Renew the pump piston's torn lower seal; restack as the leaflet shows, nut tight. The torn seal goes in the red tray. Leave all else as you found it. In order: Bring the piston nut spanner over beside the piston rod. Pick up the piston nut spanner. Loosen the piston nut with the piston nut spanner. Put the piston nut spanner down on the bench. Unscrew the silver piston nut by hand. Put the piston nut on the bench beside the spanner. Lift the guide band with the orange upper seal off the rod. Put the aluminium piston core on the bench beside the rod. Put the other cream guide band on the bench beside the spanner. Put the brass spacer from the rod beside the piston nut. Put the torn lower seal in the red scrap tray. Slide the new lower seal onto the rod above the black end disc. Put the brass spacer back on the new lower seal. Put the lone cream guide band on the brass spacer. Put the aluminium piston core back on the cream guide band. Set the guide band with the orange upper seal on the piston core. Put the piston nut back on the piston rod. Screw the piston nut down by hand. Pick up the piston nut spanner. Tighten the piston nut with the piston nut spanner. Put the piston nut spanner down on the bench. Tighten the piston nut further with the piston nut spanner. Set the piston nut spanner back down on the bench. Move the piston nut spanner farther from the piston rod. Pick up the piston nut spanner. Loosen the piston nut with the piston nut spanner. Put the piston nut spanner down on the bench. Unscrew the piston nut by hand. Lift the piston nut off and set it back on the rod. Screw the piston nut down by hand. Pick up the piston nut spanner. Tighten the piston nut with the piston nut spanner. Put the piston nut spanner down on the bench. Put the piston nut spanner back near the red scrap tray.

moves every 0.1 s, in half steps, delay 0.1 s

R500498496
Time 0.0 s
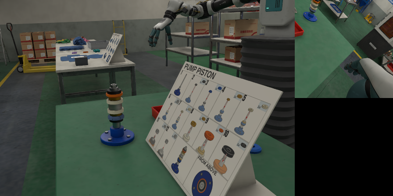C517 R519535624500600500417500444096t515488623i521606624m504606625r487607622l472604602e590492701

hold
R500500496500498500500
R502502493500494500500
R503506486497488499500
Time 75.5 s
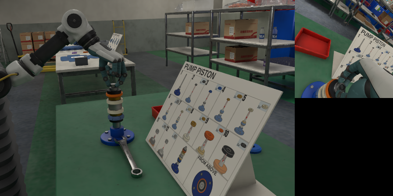C517 R470551469500600500600500503014t516532624i524561625m506561625r490540565l479539559e380544452

R499496503500388500500t499511497i499497499r500500497
R499496503502388499500r500500497l501501498
R499496503503382501500t498512496r500500497l500500498
R499496503503376501500r500500497l500500498
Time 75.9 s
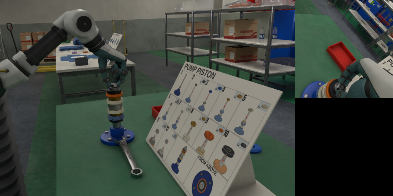C517 R470551469500600499572501569013t516533624i523560625m507561625r490540561l479540556e387539430

R499496503503372501500t498511497l500500498
R500496504502398499500t499506498i500499499m500497499l500500499
R500496504502450499500t501500500i500499500m500499500r500500501l500500501
R500496504500514500500t500498500i500502500m500502500
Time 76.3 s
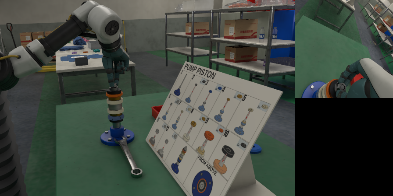C517 R470551469500600500503500600013t515532624i523560625m507561625r490540558l479540553e400529428

R497496503500572500500t500497500i500505500m500505500
R496496501500606500500
R496496501502620499500i500502500
R497496503502618499500t500499500i500501501r500500502l500500502
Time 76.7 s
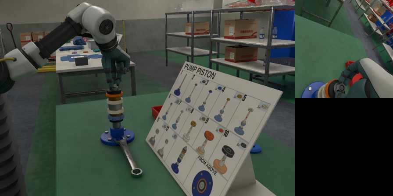C517 R470551469500600499536501593021t516529624i523564624m507565625r491540560l479540554e394533425

R498498505500614500500t499499500i500501501m500501500r500501503l500500503
R497498503498612501500r500501503
R499498503498612501500t499499500i500501500r499501503l500500502
R499498503497610499500t500502500i501497500m500498500r499500503l501499503
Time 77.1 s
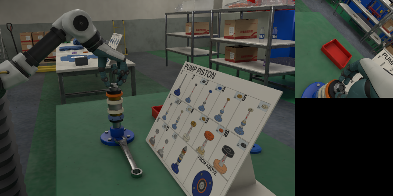C517 R470550469500600501591500542023t515528624i523566625m507567625r491541563l478540557e383542439

R499498503498614501500t500505500i501495500m500495500
R497498503496616501500i500495500
R497498503496584501500t500502500i499499500m499499500
R498496505498530501500t501509498i499496499m499497499r500500499l500501498
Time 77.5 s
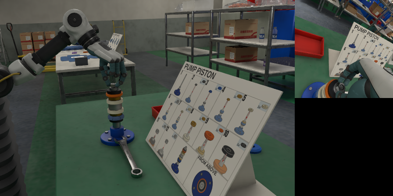C517 R470550469500600501595500468017t515531625i524562626m507563625r490541566l479539560e379543462

R498498501498462501500t502515495i499493497m499494497r500500497l500500497
R497498499500412500500t502515495i499493497l501500497
R497496499500388500500t501515495i499493498m500494498r500500497l501501497
R498496501500384500500t500516495i499492498m500494498r500500497l501501497
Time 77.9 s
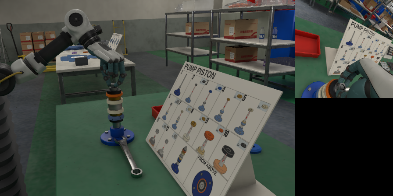C517 R470551469500600500597500478013t516533624i523560625m506561624r490540563l479539557e379543460

R501496502500388500500t500518494m500493498
R499496503500388500500t500517495m500494498r500501497l500500498
R499498503500388500500t500515495i499494498m500495498l500500498
R499498503500382500500t499513496i499495498m500496498r500501497l500500498
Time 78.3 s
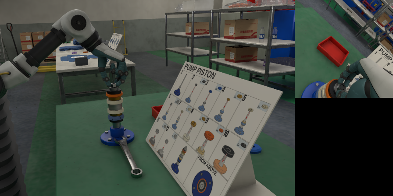C517 R470550469500600500587500550012t516533624i524559625m506561625r490541560l479540554e384541436

R499498503501378502500t499510497i499496499m500497499l500501498
R501498502503374501500t499508497i499497499m500498499r500501498
R501498504503384501500t499508498
R500496504503424501500t499508498i499497499r500501499l500501499
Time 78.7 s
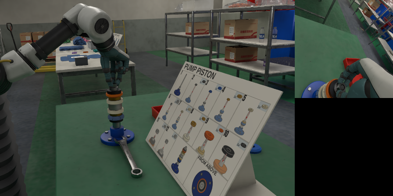C517 R470551469500600499525501597013t515532624i524560625m506561625r490542557l478541552e396531426

R498496505503466501500t500511497i499496499m500497499
Rt500513496
hold
Rt500511497
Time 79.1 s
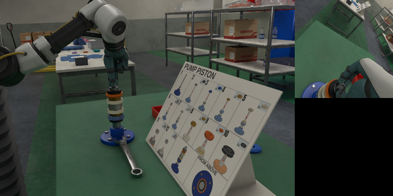C517 R470550469500600500492500600013t515532624i523559625m506561624r490543556l478542551e402527429

R500496504500506500500t500505499i500498500m500499500
R500496504500516500500t500499500i500501500m500500499
R500498504500546500500t500498500i500502500m500502500
R497498503500584500500t500496500i500504500m500504500
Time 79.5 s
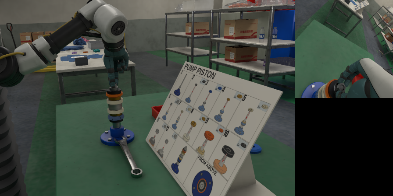C517 R470550469500600500496500600015t515531624i524560625m506561624r490543556l478542551e401528429

R496498501500612500500i500504500
R494496502500618500500i500504500r500500501l500500501
R497496503500616500500m500501501r500500503l500498504
R498496505499612498500i500502500m500501501r500499503l500499503
